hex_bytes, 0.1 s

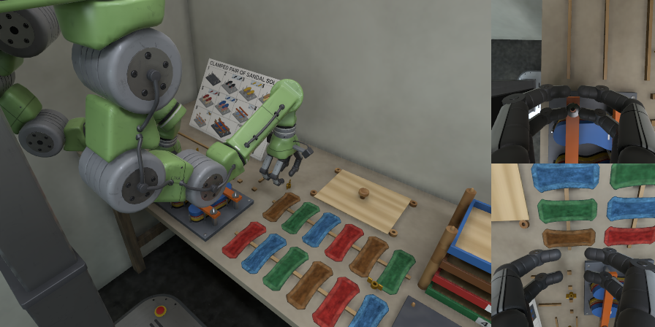R 95 586 734, 0 100 0, -67 0 -74, 30, tips 18 -23 131, 18 23 131, -18 23 131, -18 -23 131. L -270 622 809, -25 94 22, 67 1 75, 8, tips 18 13 129, 18 -11 128, -18 -15 130, -18 16 130. Base. Camera 709, -1 59 81, 100 1 0

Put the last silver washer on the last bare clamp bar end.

800800800800800800C2F800800800800800800800800800800800800800800800800800800F0D800800800800800800800800800800800800800800800
